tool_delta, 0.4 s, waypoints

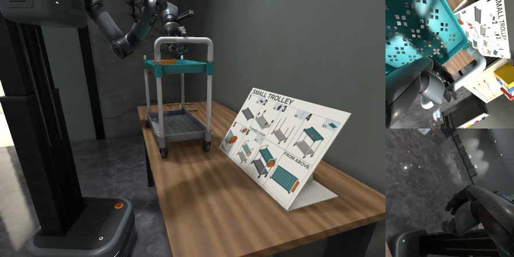R -127 -80 639, -30 94 15, -70 -11 -71, 25, tips 17 26 123, 25 68 124, 6 68 124, -13 41 67. L -30 -34 791, 29 3 -96, 1 -100 -3, 16, tips 16 -29 124, 25 -62 125, 6 -63 125, -13 -40 66. Base. Camera 413, 0 35 94, 100 0 0

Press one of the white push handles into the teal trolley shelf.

R500500500500500500499t500501500i500499500m500500499r500500500 L500500500500500500484t505464484i499517493m500519491r500500495 B500500500
